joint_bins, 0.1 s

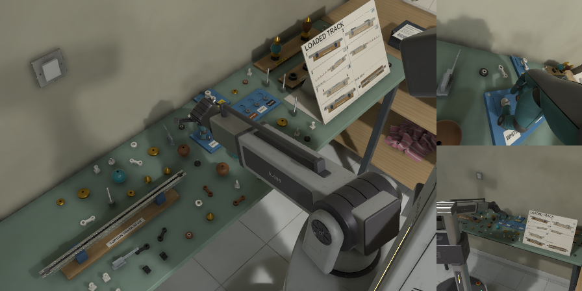R joints 34 72 126 -31 -45 52, 578 -419 22, -1 0 -100, 35 -94 0, 10, tips 17 27 104, 17 70 105, 7 34 80, -9 30 72, -18 31 65. Torso joints 693. Base. Camera 94 598 1203, 26 -62 -74, -92 -39 0

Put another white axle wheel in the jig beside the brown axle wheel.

127 131 127 129 125 127 28 128 126 128 128 128 128 127 130 133 128 130 132 129 129 132 128 128 128 128
